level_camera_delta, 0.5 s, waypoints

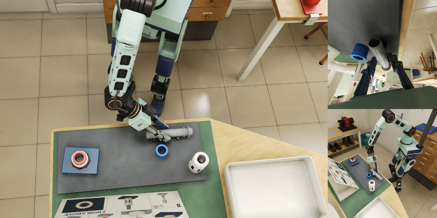R 120 1169 394, 67 72 -17, -10 31 95, 44. Camera 1216, 9 92 39, 99 -10 0

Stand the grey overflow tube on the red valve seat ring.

R500500500500500500476
